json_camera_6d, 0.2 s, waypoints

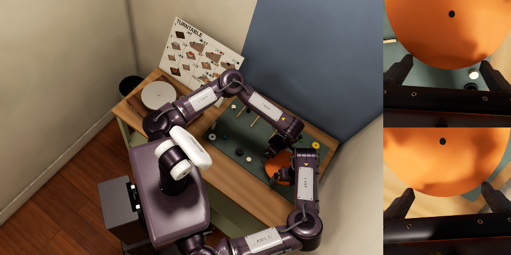R 415 239 1263, -5 46 89, 100 4 3, 110. L 372 123 1320, -4 47 88, -77 54 -33, 110. Base. Camera 1293, 6 -47 -88
{"right": {"position": [0.415, 0.239, 1.263], "rotation": [0.026, -0.889, 0.457, 0.999, 0.044, 0.029], "gripper": 0.110}, "left": {"position": [0.372, 0.123, 1.320], "rotation": [0.631, 0.696, -0.342, -0.775, 0.542, -0.326], "gripper": 0.110}, "base": [0.000, 0.000, 0.000]}

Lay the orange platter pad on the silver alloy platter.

{"right": {"position": [0.386, 0.218, 1.246], "rotation": [0.025, -0.898, 0.439, 0.998, 0.045, 0.036], "gripper": 0.110}, "left": {"position": [0.347, 0.114, 1.297], "rotation": [0.627, 0.691, -0.360, -0.778, 0.532, -0.334], "gripper": 0.110}, "base": [0.000, 0.000, 0.000]}
